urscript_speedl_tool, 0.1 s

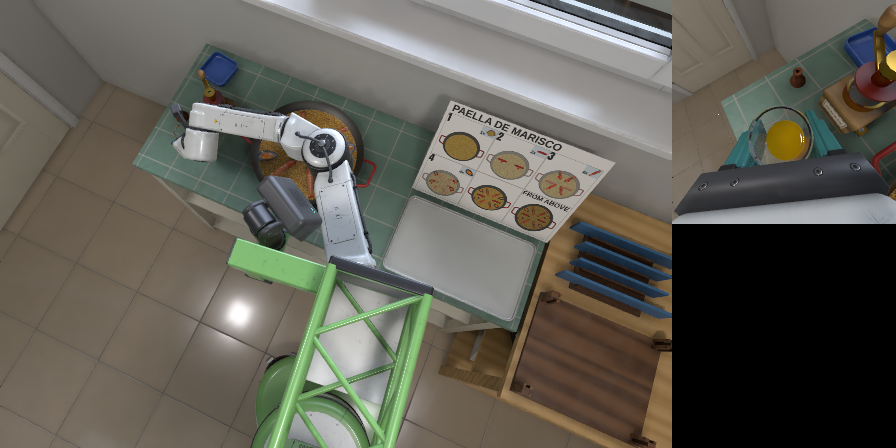R -429 1108 567, -46 74 49, 73 -1 69, 58. Base. Camera 2004, 0 96 27, 100 0 0

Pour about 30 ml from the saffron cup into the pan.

speedl(in_tool([-0.094, 0.159, -0.115, -0.08, -0.07, -0.07]), a=5)
rq_move(123)
set_base([0.000, 0.000, 0.00])
